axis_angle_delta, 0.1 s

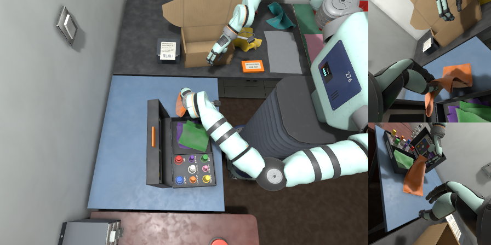R 442 -215 162, 7 5 -100, 82 57 8, 29, tips 13 19 105, 17 60 105, 4 60 105. L 572 -14 148, 2 -4 -100, -39 92 -5, 0, tips 12 -28 105, 18 -40 105, 3 -39 106. Base. Camera 601 379 870, -2 -39 -92, -100 1 2

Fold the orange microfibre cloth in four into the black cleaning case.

right position: 0.0 0.0 0.0; thumb: 0.0 0.0 0.0
left position: -0.1 1.3 -1.2; rotation: -0.78 -0.33 -0.54 1.8; thumb: 0.4 -2.8 -1.2; index: -0.2 1.5 -0.7; middle: 0.2 0.9 -0.5
base: 0.0 0.0 0.0
